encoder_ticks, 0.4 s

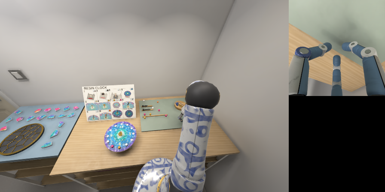R joints 16 29 -16 104 8 48 48, 461 -222 67, -1 -2 -100, 12 -99 2, 26, tips 0 -21 147, 18 10 147, -18 10 147. Torso joints 529. Base. Camera 25 142 704, 77 -8 -64, -10 -99 0
2230,2381,1871,3227,2141,2596,2591,26,0,-21,147,18,10,147,-18,10,147,529,0,0,2048

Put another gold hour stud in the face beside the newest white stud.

2298,2438,1881,3147,2165,2620,2519,26,0,-20,147,18,10,147,-18,10,147,529,0,0,2048
